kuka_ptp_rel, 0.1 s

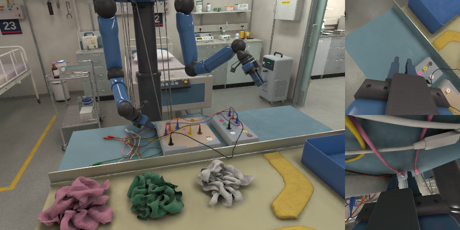R joints -7 -1 80 38 -104 59, 310 -52 22, -45 55 -71, -78 -63 1, 27. L joints 42 3 122 0 -88 0, 429 531 254, 44 41 -80, 67 -74 -1, 21. Torso joints 837. Base. Camera 1484 -136 630, -89 17 -42, 20 98 -3

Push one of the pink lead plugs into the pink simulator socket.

R: PTP_REL {A1 0.08, A2 0.00, A3 -0.06, A4 -0.03, A5 0.00, A6 -0.09}
